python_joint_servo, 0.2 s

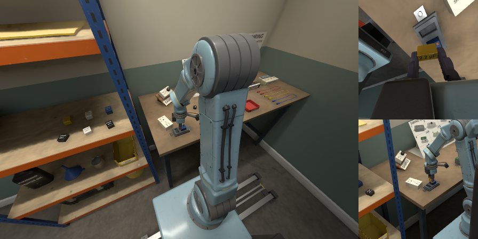R joints 5 13 -1 128 -11 46 -89, 417 -39 85, -1 0 -100, 94 -33 -1, 35. Torso joints 465. Camera 14 151 595, 64 -29 -71, -42 -91 0
arm.servo_j([0.089, 0.221, -0.022, 2.238, -0.198, 0.801, -1.559])
arm.gripper.move(0.035)
torso.move(0.465)

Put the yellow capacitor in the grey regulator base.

arm.servo_j([0.114, 0.237, 0.015, 2.225, -0.198, 0.795, -1.703])
arm.gripper.move(0.024)
